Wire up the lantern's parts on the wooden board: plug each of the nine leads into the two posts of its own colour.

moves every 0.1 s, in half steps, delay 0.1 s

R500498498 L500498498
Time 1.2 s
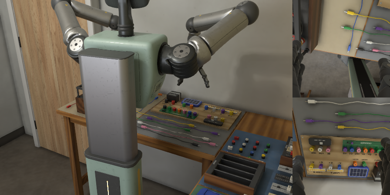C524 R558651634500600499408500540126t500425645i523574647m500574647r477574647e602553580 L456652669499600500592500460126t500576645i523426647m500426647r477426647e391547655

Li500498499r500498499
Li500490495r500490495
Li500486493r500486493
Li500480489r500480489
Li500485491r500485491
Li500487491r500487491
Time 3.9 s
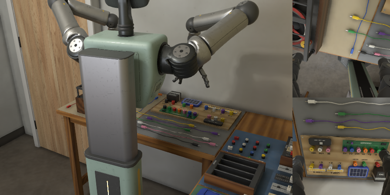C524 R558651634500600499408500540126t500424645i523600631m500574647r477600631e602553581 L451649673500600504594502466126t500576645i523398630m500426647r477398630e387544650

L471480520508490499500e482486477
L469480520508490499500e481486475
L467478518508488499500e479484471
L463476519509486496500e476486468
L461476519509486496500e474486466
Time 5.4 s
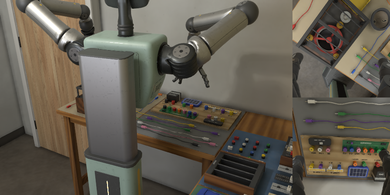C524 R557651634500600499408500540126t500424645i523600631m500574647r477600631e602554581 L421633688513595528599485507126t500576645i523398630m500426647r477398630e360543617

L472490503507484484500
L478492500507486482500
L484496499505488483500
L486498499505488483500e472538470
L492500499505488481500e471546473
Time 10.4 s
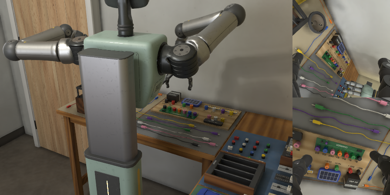C524 R534662648491600503401491507096t500441645i523600631m500554647r477600631e589560601 L445628692570558542558420515126t500576645i523398630m500426647r477398630e341594608

R417536546510454510500t500507500m500489497
R417538546512452508500t500508500m500489492
R417538546514452510500t500509500m500489488
R416536544516452509500t500509498m500490487
R416536544518454511500t500509495m500490492e448532538
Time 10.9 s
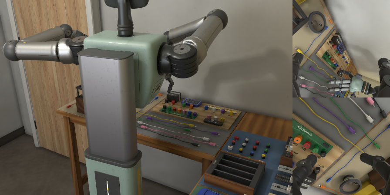C524 R510672661480598506409484462068t500450645i523600631m500536637r477600631e574569615 L445628692570558542558420515126t500576645i523398630m500426647r477398630e341594608

R416536544519456513500t500509492m500490496e451534533
R417538546521458516500t500509489m500490499e458540528
R419540545524460518500t500509487m500490499
R421542545526462520500t500510491m500494500
R420546543526466520500t500508495m500495500
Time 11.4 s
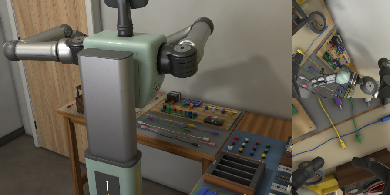C524 R486683675463592513434484426038t500466632i523600631m500521631r477600631e562581622 L445628692570558542558420515126t500576645i523398630m500426647r477398630e341594608

R435552536524474518500t500507499m500496500
R454562525519480517500t500506501
R476556513512488510500t500507501
R492540503t500506500
R502520498502500502500t500505500
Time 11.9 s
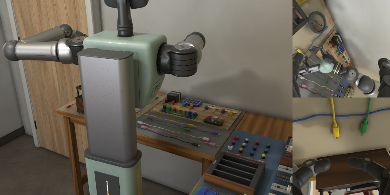C524 R472698683449584519452490413023t500476629i523600632m500516631r477600632e556596625 L445628692570558542558420515126t500576645i523398630m500426647r477398630e341594608

Rt500505500
Rt500504500
Rt500502498i500502498m500495498r500502498
Rt500500499m500499500
Rt500501499m500498499
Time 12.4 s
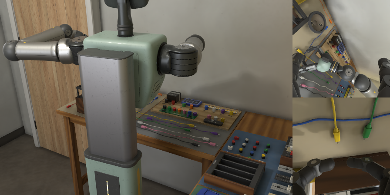C524 R472700683448583519452490413016t500481629i523600632m500514630r477600632e557597625 L445628692570558542558420515126t500576645i523398630m500426647r477398630e341594608

Rt500501501i500504496m500502501r500504496
R503496495i500504496r500504496
Rt500501500
hold
hold
R503516495500502500500e492508501
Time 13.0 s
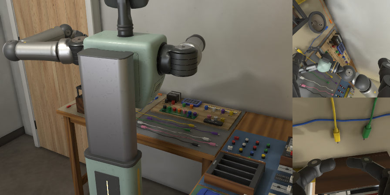C524 R473699682448583519452490413016t500482629i523599632m500516631r477599632e557597625 L445628692570558542558420515126t500576645i523398630m500426647r477398630e341594608

R507534495500504500500
R509542492500504500500
R509538492500504500500
R507524495
hold
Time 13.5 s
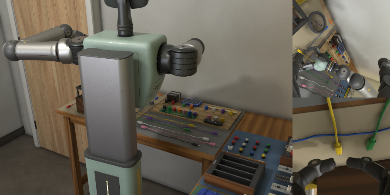C524 R474708681449584520449490414016t500482629i523599632m500516631r477599632e556603624 L445628692570558542558420515126t500576645i523398630m500426647r477398630e341594608

R502498498
hold
R502498498
R502502498
R502508498
R500510498
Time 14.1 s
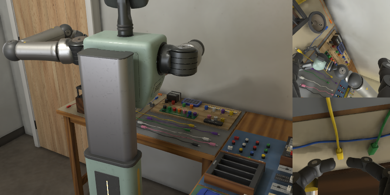C524 R474710681449584521449490414016t500482629i523599632m500516631r477599632e556603624 L445628692570558542558420515126t500576645i523398630m500426647r477398630e341594608

R500510498
R502510498
R501510496
R500508498
R500508498
